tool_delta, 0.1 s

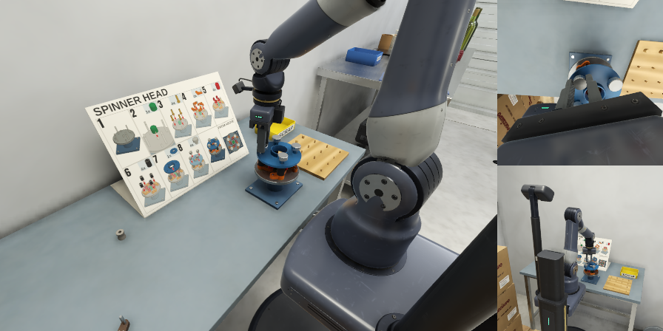R 50 354 571, 0 100 0, 32 0 95, 24. Base. Camera 1314, 2 60 80, 100 -3 0

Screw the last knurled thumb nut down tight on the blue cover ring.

R500500499500500555476 B500500500
